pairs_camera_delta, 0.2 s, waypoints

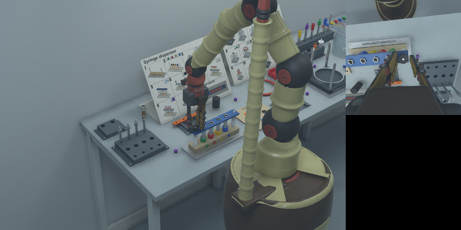R 90 41 2168, 1 80 59, -83 34 -44, 36. Base. Camera 1460, -1 -81 -59

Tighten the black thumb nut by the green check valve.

position x=+0 y=+0 z=+0 rotation rx=+0.0 ry=+0.2 rz=+0.1 grip=-36 | base forward=+0 left=+0 turn_left=+0.0
